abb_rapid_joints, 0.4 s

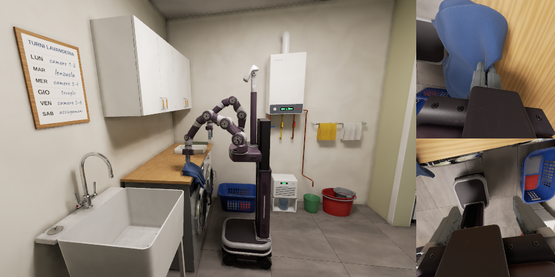R joints 7 -10 30 109 0 52 -8, 352 -228 1124, 1 0 -100, 1 -100 0, 94. L joints -14 40 16 85 -17 39 118, 508 121 961, 5 18 -98, 100 1 5, 7. Torso joints 768. Base. Camera 70 1630 1484, 16 -97 -19, -99 -16 -3
T_ROB_R: MoveAbsJ [7.4,-10.5,29.6,108.6,-0.2,51.8,-7.7], vmax, fine, tool0;
T_ROB_R: g_MoveTo 93.9;
T_ROB_L: MoveAbsJ [-13.8,40.0,16.3,85.3,-17.0,39.4,117.6], vmax, fine, tool0;
T_ROB_L: g_MoveTo 7.2;
Set_torso [767.8];
Set_base [0.0,0.0,0.0];

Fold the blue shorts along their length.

T_ROB_R: MoveAbsJ [7.4,-10.4,29.6,108.6,-0.2,51.8,-7.7], vmax, fine, tool0;
T_ROB_L: MoveAbsJ [-12.8,47.1,13.4,76.8,-15.4,43.2,114.3], vmax, fine, tool0;
T_ROB_L: g_MoveTo 4.7;
Set_base [-0.1,0.0,0.0];
